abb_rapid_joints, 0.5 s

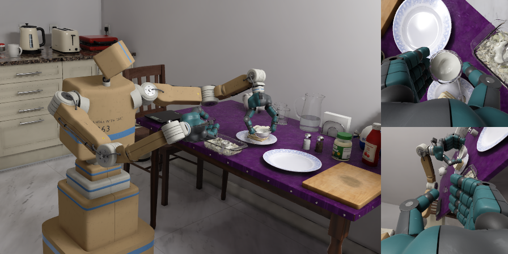R joints 75 4 65 -85 89 -78, 607 180 209, -30 95 -11, 40 2 -92, 26, tips 0 -28 180, 43 24 184, 14 24 184, -14 24 184, -43 24 184. L joints 48 79 75 -97 97 -135, 630 567 120, 42 -16 -89, -68 -70 -20, 77, tips 0 57 180, 43 -46 184, 14 -46 184, -14 -46 184, -43 -46 184. Torso joints 225. Camera 1826 -1061 765, -69 65 -32, 67 74 6
T_ROB_R: MoveAbsJ [75.0,4.2,64.8,-84.8,88.9,-78.4], vmax, fine, tool0;
T_ROB_R: g_MoveTo 26.1;
T_ROB_R: Set_thumb [0.0,-27.6,180.5];
T_ROB_R: Set_index [42.7,24.3,183.6];
T_ROB_R: Set_middle [14.2,24.3,183.6];
T_ROB_R: Set_ring [-14.2,24.3,183.6];
T_ROB_R: Set_little [-42.7,24.3,183.6];
T_ROB_L: MoveAbsJ [48.3,79.3,75.0,-97.1,96.6,-135.4], vmax, fine, tool0;
T_ROB_L: g_MoveTo 77.1;
T_ROB_L: Set_thumb [0.0,57.1,179.7];
T_ROB_L: Set_index [42.7,-45.8,183.5];
T_ROB_L: Set_middle [14.2,-45.9,183.5];
T_ROB_L: Set_ring [-14.2,-45.8,183.5];
T_ROB_L: Set_little [-42.7,-45.8,183.5];
Set_torso [225.3];

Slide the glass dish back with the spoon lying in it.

T_ROB_R: MoveAbsJ [74.3,3.9,60.2,-84.3,89.2,-81.0], vmax, fine, tool0;
T_ROB_R: g_MoveTo 25.8;
T_ROB_R: Set_thumb [0.0,-27.7,180.3];
T_ROB_R: Set_index [42.7,24.4,183.5];
T_ROB_R: Set_middle [14.2,24.4,183.5];
T_ROB_R: Set_ring [-14.2,25.5,183.6];
T_ROB_R: Set_little [-42.7,24.4,183.5];
T_ROB_L: MoveAbsJ [42.4,74.5,75.2,-100.7,92.8,-136.7], vmax, fine, tool0;
T_ROB_L: g_MoveTo 62.4;
T_ROB_L: Set_thumb [0.0,27.5,175.8];
T_ROB_L: Set_index [42.7,-33.0,181.6];
T_ROB_L: Set_middle [14.2,-32.1,181.6];
T_ROB_L: Set_ring [-14.2,-32.0,181.6];
T_ROB_L: Set_little [-42.7,-33.0,181.6];
Set_torso [276.8];
